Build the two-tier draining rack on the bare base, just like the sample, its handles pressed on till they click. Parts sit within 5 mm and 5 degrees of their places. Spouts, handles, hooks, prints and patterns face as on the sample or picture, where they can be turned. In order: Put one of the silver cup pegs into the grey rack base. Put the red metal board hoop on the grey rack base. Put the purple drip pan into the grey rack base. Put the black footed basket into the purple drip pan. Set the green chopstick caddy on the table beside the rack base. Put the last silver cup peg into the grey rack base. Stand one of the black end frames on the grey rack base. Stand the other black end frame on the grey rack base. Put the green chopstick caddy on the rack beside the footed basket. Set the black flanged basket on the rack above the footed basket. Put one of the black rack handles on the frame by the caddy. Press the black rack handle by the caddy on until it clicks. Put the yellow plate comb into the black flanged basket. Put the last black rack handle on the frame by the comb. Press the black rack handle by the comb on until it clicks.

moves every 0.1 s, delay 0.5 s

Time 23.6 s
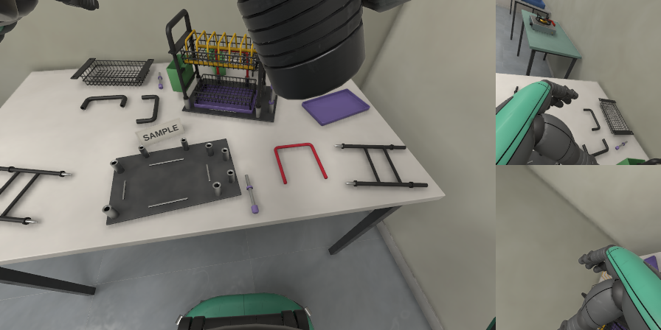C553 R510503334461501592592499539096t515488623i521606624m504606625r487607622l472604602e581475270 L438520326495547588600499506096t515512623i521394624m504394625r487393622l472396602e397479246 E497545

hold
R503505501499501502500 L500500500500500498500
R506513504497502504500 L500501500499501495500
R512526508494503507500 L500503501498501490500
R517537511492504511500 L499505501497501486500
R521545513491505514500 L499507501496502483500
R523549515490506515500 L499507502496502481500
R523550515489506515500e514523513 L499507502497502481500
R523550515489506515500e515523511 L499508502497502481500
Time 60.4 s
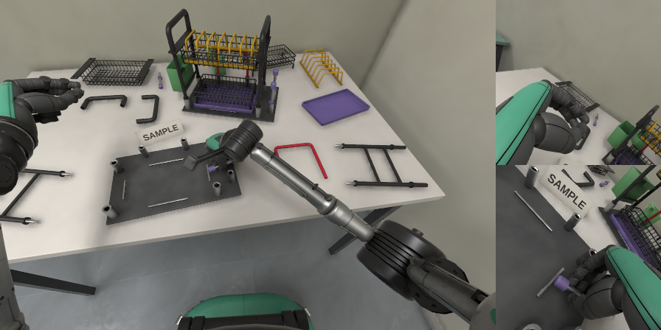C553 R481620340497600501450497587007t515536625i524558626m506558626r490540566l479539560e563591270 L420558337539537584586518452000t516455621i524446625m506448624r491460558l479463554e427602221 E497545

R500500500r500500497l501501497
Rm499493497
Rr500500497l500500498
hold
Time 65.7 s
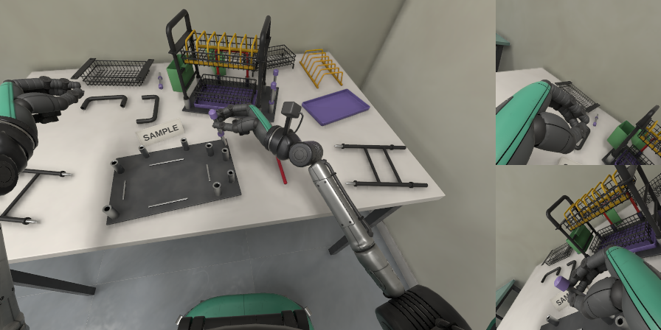C553 R485585348401513510510499600005t515538624i524557625m506558625r490541559l480538554e568601246 L420558337539537584586518452000t516455621i524446625m506448624r491460558l479463554e427602221 E497545

hold
hold
hold
hold
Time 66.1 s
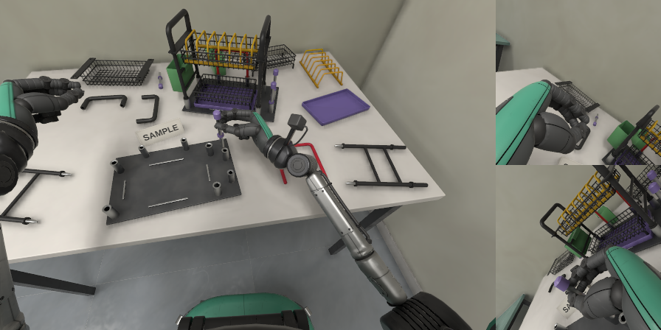C553 R486589349401504513513503599005t515538624i524557625m506558625r490541559l480538554e569601244 L420558337539537584586518452000t516455621i524446625m506448624r491460558l479463554e427602221 E497545

R499499499
hold
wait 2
R502502500501500501500
R503505501501500502500
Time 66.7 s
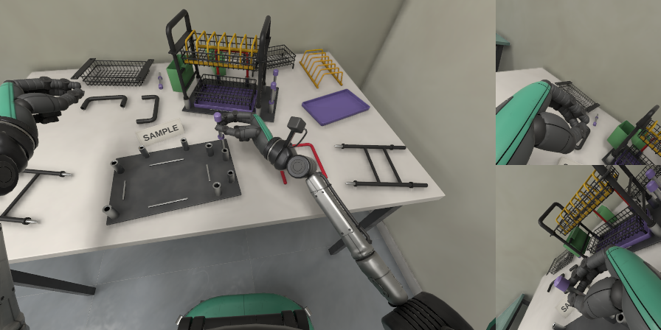C553 R486589349401504513513502599005t515538624i524557625m506558625r490541559l480538554e569601244 L420558337539537584586518452000t516455621i524446625m506448624r491460558l479463554e427602221 E497545

R504507501501501503500
R504507501501501502500
R503507500
R502508501
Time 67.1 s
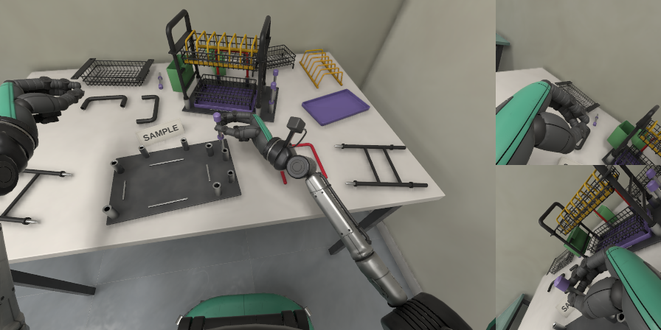C553 R486589349401504513513502599005t515538624i524557625m506558625r490541559l480538554e570601244 L420558337539537584586518452000t516455621i524446625m506448624r491460558l479463554e427602221 E497545

R500510500500500501500
R500511500
R500514500
R500517500
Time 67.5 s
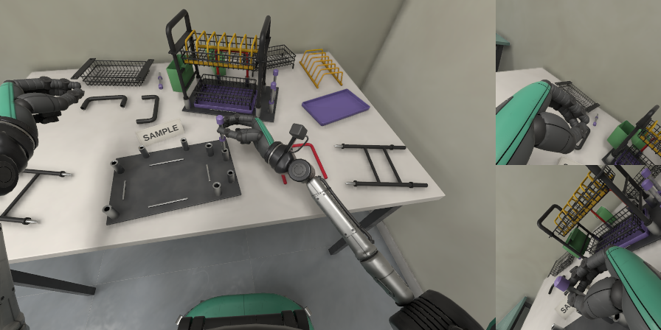C553 R487592349401501514514501599005t515538624i524557625m506558625r490541559l480538554e572600245 L420558337539537584586518452000t516455621i524446625m506448624r491460558l479463554e427602221 E497545

R500518500
R500515500
R500510500
hold
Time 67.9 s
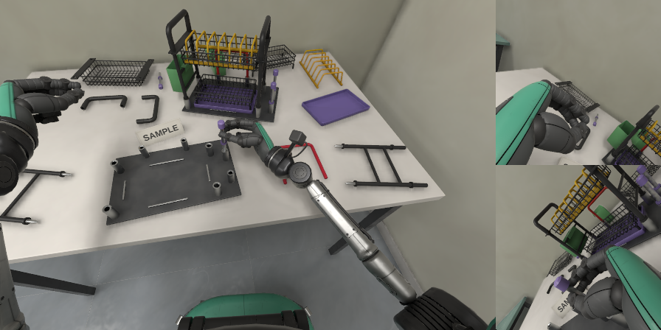C553 R488596349401500515515501599005t515537624i524557625m506558625r490541559l480538554e574600245 L420558337539537584586518452000t516455621i524446625m506448624r491460558l479463554e427602221 E497545

hold
hold
Rt501507498i499497499m500497499l499500500
Rt500499500i500499500m500499500l500500501
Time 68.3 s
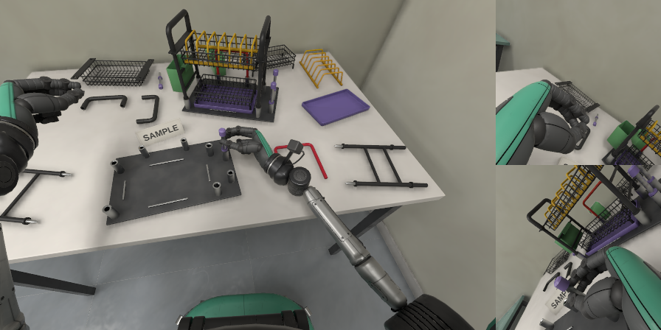C553 R488603349401500514514501599005t515537624i524557625m506558625r490541559l480538554e570601243 L420558337539537584586518452000t516455621i524446625m506448624r491460558l479463554e427602221 E497545

Ri500501500m500501500l501500500
Rt500499500i500502500m500502500l501500500
Rt500499500i500503500m500503500
Rt500498500i500503500m500503500
Rt500493500i500506500m500506500r500500502l500500501
